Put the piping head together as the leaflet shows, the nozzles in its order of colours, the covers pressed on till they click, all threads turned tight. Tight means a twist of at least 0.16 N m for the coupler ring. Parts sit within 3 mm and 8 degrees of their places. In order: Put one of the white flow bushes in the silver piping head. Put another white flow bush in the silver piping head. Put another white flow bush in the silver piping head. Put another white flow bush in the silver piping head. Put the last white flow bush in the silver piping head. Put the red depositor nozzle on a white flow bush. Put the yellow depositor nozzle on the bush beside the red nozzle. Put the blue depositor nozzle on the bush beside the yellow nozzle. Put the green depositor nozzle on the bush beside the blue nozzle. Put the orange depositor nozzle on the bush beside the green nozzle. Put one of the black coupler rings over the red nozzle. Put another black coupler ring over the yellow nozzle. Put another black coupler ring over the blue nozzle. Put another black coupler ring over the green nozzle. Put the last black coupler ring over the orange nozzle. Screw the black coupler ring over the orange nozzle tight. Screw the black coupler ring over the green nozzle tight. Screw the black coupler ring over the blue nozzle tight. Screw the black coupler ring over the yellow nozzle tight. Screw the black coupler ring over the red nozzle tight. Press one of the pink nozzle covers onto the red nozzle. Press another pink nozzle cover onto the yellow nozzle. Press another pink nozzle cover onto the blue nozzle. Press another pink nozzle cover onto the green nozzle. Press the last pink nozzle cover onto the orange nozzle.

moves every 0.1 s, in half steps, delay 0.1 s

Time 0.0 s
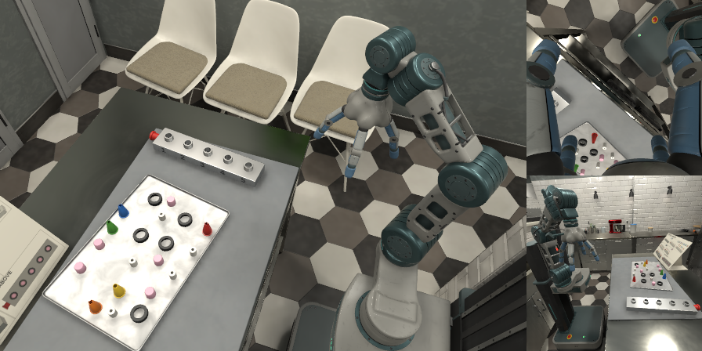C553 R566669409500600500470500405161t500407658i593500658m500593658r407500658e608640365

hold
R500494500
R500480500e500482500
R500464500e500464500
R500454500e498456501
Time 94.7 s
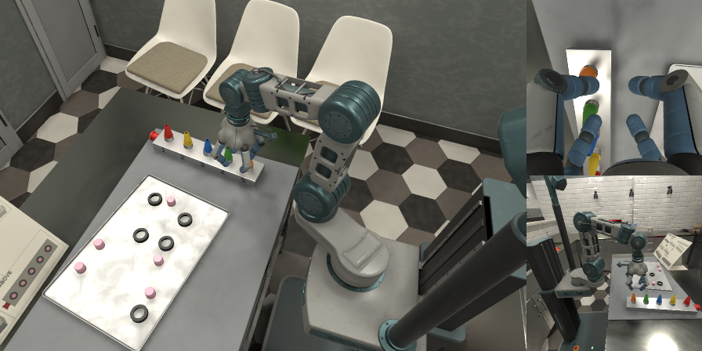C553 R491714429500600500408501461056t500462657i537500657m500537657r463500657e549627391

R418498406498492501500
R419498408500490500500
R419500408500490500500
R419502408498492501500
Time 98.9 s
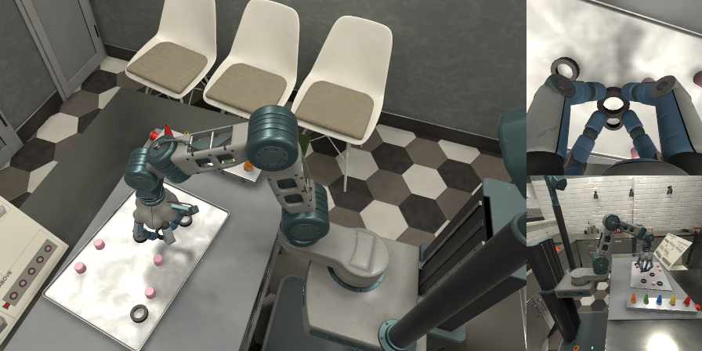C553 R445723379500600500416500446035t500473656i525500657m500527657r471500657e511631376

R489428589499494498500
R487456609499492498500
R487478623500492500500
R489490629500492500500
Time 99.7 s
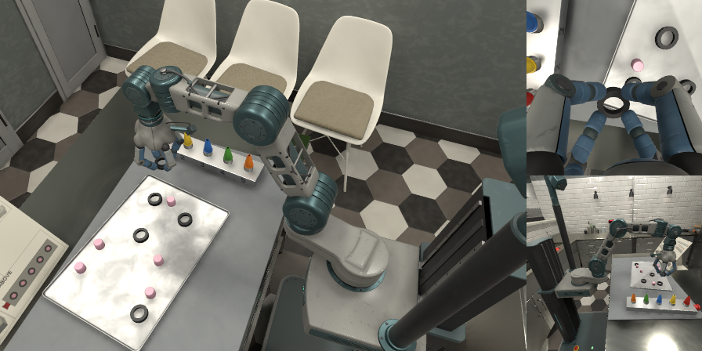C553 R440709427501600500423500436035t500473656i525500657m500527657r472500657e507637397

R487502623501492502500i487501495r513501495
R488504611501494502500i487502495r513501495
R489504601501494502500t500506498i487502494r513501495
R488510592506494506500i487502494m501486494r513501495
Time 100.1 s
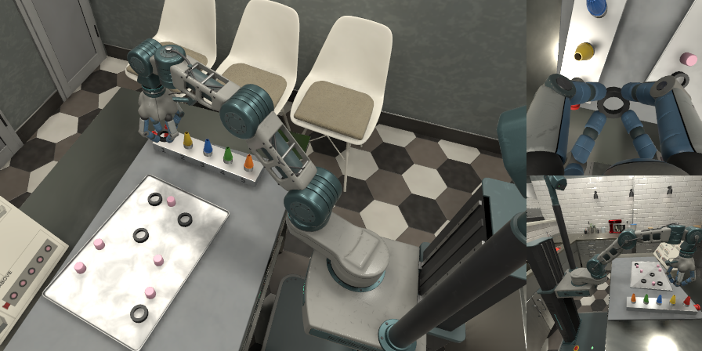C553 R438709453500600500427500432035t500473656i525500658m500527657r472500657e499649413

R489518585511494515500i487502494r513501495e498534536
R493534564509494511500i487502495r513501495e505518520
R495554531501496502500i487502495m501486494r513502495e495524512
R494566510498498497500i487502495m501486494r513502495e488526507
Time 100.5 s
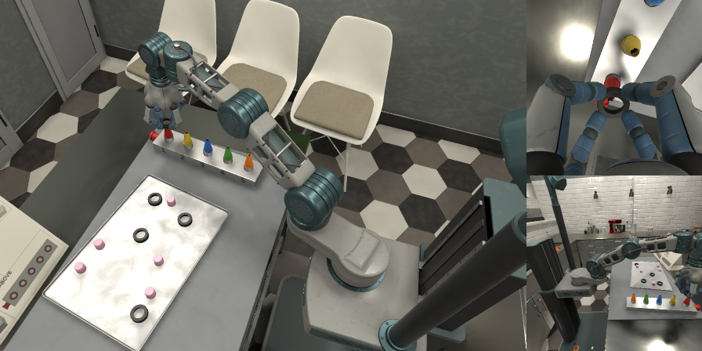C553 R437715469495600504430499429035t500473657i525500657m500527657r472500657e496660422

R495564503497500495500t500504498i490502496m501489495r510502496e490526503
R500542500i490502496m501488495r510502496e492516502
Rt500503499i491502497m501489496r509502497e497502499
Ri491502496m501489496r509502497
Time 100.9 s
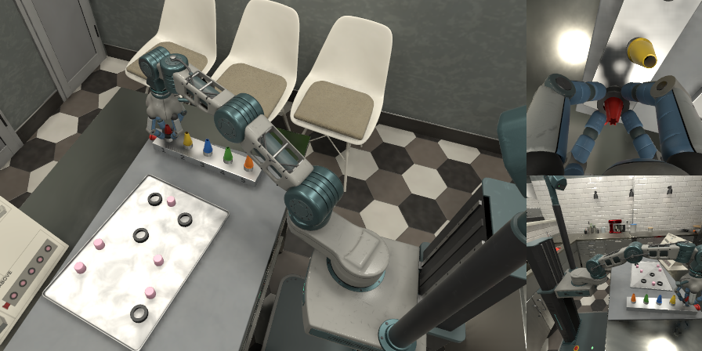C553 R436727469498600502430500429035t500473656i525500658m500527657r472500657e494665424

R499498498i491502496m501489496r509502497
Ri490502496m501489496r509502497
R499502498i491502497m501489496r509502497
R499506498i491502497m501489496r509502497
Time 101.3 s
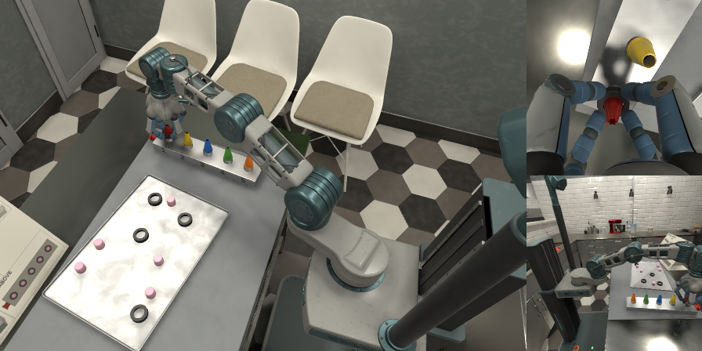C553 R436727469497600502430500429036t500472657i526500657m500527657r471500657e494665423

R498508501i491502497m501489496r509502497
R498510501499500498500i490502496m501489495r509502496
R500508500499506498500i490502496m501489495r509502496
R500504500500514500500t500504499i489502496m501488495r510502496
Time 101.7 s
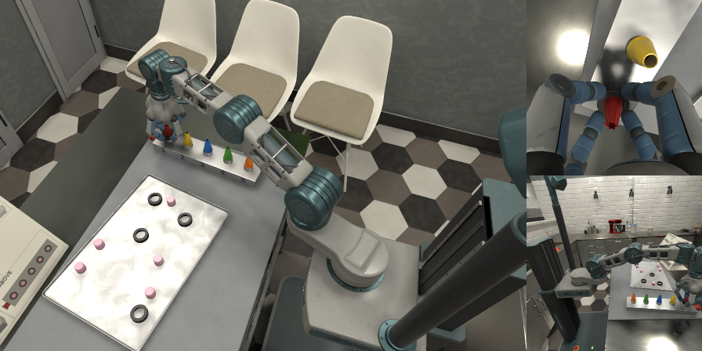C553 R435728469498600502430500429035t500473657i525500658m500527657r471500657e494666423

R500504500498536501500t500505498i489502495m501487494r512502495
R500504500498558501500t500506498i487502495m501486494r513502495
R500504500498568501500i487502495m501486494r513502495
R500502500498572501500i487502495m501486494r513502495
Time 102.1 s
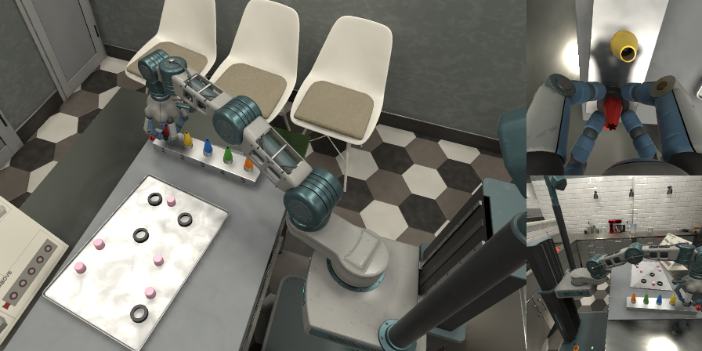C553 R435728469498600502414499449035t500473657i525500657m500527657r471500657e493667423

R500504500498570501500i488502495m501486494r513502495
R501504502498562501500i488502495m501486494r513502495
R501502502500542500500i488502495m501486494r513502495
R503504501500518500500i487502495m501485494r513502495
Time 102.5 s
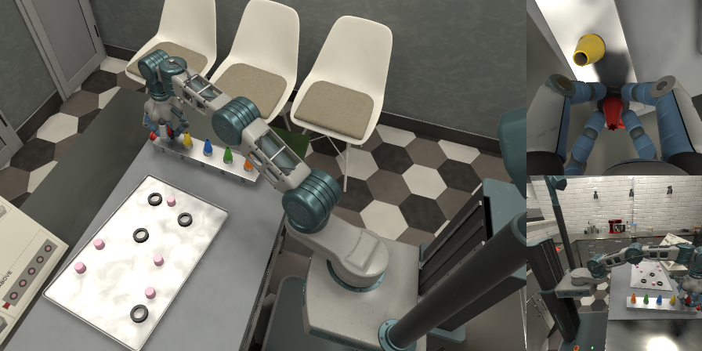C553 R435728469498600502400498500035t500473657i525500657m500527657r471500657e493667423

Ri487502495m501485494r513502495
Ri488502495m501486494r513502495
Rt500505498i489502495m501487494r512502495
R503502501t500502499i495501498m500494498r505501498
R503500501t500499500i501500500m500501500r499500500
Rt500497500i503500500m500502500r497500500
R500498500t500495500i504500500m500504500r496500500
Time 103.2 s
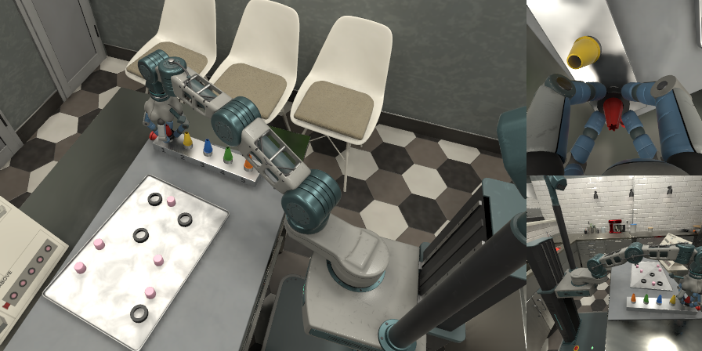C553 R435728469498600502400498504036t500473656i526500657m500528657r471500657e493667422

R500494500t500491501i512500500m500509500r491500500
R500488500501500502500i510500500r494500500
R500470500502500503500i507500500
R502448499503500505500m500502500
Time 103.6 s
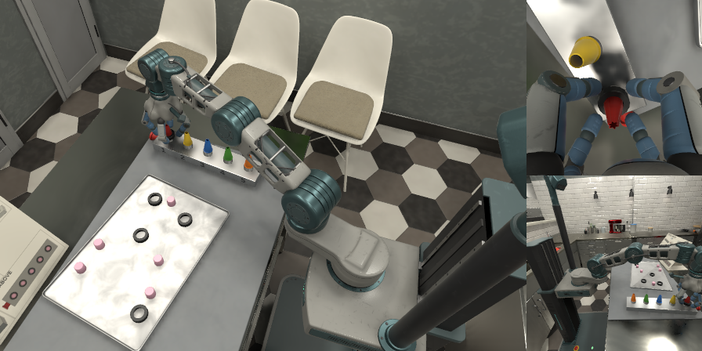C553 R435727469498600502400497504052t500464657i535500658m500536658r463500657e493666422

R500442484502496503500
R499450462499492498500
R493466428496486493500
R492480398495478491500
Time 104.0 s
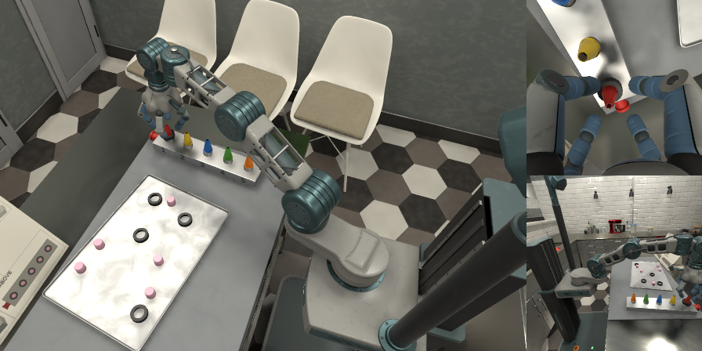C553 R435716465496600503400496501056t500463657i538500658m500538658r463500657e495660420

R493488379496472493500
R494494377498470497500
R493504379499470498500
R493514379499470498500
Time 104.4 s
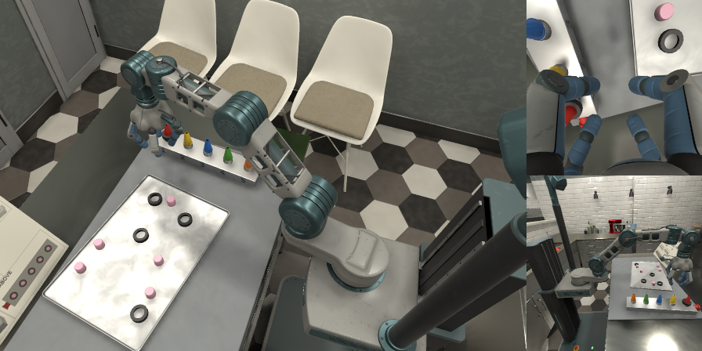C553 R434713441500600500402500482056t500463657i538500658m500538658r463500657e496647404

R492530389500472500500
R493548407500472500500
R497558439499478498500
R498556469499484498500
